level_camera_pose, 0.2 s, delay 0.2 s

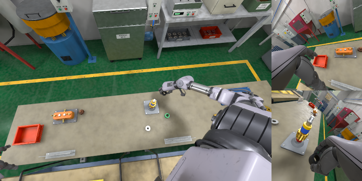R 240 866 371, 1 100 1, -99 1 12, 31, tips 14 24 124, 23 70 125, 5 70 125, -11 40 58, -27 39 53. L -606 631 -69, 0 100 0, 72 0 -69, 96, tips 15 12 123, 26 -105 124, 5 -106 125, -16 -106 122, -40 -102 103. Base. Camera 990, 0 91 41, 100 0 0
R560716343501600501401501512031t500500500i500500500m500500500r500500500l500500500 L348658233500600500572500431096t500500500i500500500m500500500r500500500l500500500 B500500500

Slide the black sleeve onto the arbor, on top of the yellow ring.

R547695331500600500403500477017t503522493i499488497m500488496r500501499l500501498
